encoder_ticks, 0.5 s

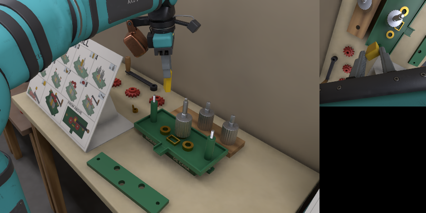R joints -29 -6 101 -8 82 -108, 551 235 216, 11 -9 -99, -67 -74 -1, 30. Base. Camera 88 -318 591, 51 64 -57, 80 -60 4
1721,1975,3195,1959,2986,819,30,0,0,2048

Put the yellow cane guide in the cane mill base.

1826,1875,3277,1995,2959,393,0,0,0,2048
